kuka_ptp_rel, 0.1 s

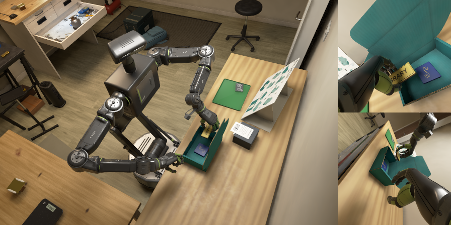R joints 75 88 -88 117 -57 31 95, 436 -290 989, 52 10 -85, 14 97 20, 41, tips 15 19 125, 24 75 126, 6 76 125, -10 40 67, -21 40 60. L joints 99 19 -106 106 56 -74 95, 491 0 986, 0 -1 -100, -100 3 0, 37, tips 16 -20 124, 21 -72 126, 4 -72 125, -13 -72 122, -28 -68 110. Torso joints 452. Base. Camera 751 -705 2138, -36 49 -79, 87 47 -11

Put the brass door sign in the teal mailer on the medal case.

R: PTP_REL {A1 0.01, A2 -0.01, A3 0.00, A4 0.03, A5 -0.07, A6 -0.01, A7 0.07}
R: GRIP(41.4)
L: PTP_REL {A1 -0.91, A2 -3.83, A3 0.68, A4 -2.93, A5 0.04, A6 -0.93, A7 0.61}
L: GRIP(21.9)
